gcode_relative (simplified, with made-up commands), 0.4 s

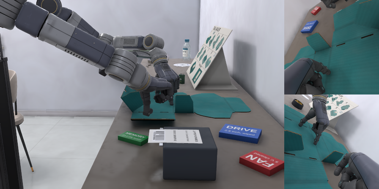R 558 -219 54, 18 27 -95, 52 79 32, 29, tips 16 16 107, 16 77 108, 6 43 74, -10 40 66, -21 39 60. L 578 32 14, 1 -1 -100, -51 86 -1, 69, tips 15 11 122, 16 -101 125, 6 -43 74, -10 -40 66, -22 -39 60. Base. Camera 590 -1120 342, -8 96 -26, 100 8 -1

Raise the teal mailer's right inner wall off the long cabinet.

T1 G91 G1 X0.4 Y-17.1 Z-26.5 A0.9 B-0.5 C0.0 S29.5
T2 G91 G1 X0.0 Y0.0 Z0.0 A0.0 B0.0 C0.0 S53.7
T2 M100 (index) -0.5 1.2 -0.3
